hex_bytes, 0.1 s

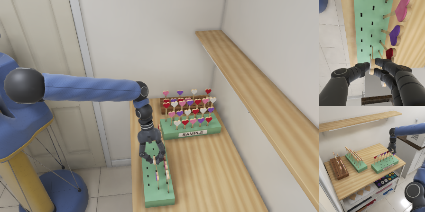R -25 892 725, 17 95 -26, 98 -13 13, 7, tips 0 -15 177, 15 15 178, -15 14 178. Base. Camera 1119, 0 61 79, 100 0 0

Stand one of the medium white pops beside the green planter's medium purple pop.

8057C981B800800800FFF800800800800800800800800800800800800
